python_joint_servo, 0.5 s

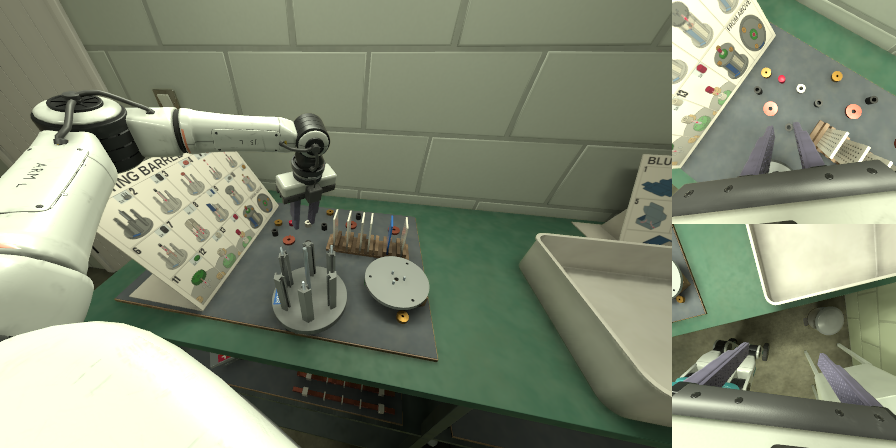R joints -12 130 27 103 -49 91 -153, 384 -348 289, 0 0 -100, 0 -100 0, 128. L joints 112 55 -115 96 -95 87 -76, 511 383 116, 12 27 -95, 90 -44 -1, 36. Torso joints 368. Head 32 38. Camera 143 46 489, 67 42 -62, 53 -85 0
right.servo_j([-0.203, 2.276, 0.468, 1.797, -0.858, 1.580, -2.669])
right.gripper.move(0.128)
left.servo_j([1.958, 0.951, -2.000, 1.683, -1.657, 1.517, -1.332])
left.gripper.move(0.036)
torso.move(0.368)
head.move(0.562, 0.663)

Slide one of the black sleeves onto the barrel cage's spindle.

right.servo_j([-0.204, 2.276, 0.468, 1.795, -0.858, 1.580, -2.669])
left.servo_j([1.868, 0.925, -2.037, 1.654, -1.720, 1.413, -1.288])
